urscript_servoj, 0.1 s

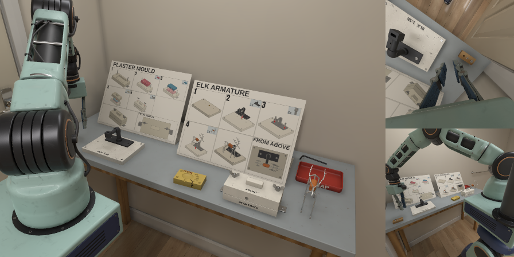R joints -42 58 10 66 -10 57 1, 459 462 91, 0 -1 -100, -78 62 0, 23. Torso joints 419. Camera -207 -438 636, 77 43 -48, 50 -87 2
servoj([-0.7312, 1.0136, 0.1712, 1.1547, -0.1774, 0.9933, 0.0231])
rq_move(213)
set_torso([0.419])

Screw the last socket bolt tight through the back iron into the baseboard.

servoj([-0.6991, 1.0326, 0.2679, 1.1340, -0.2633, 1.0124, -0.3406])
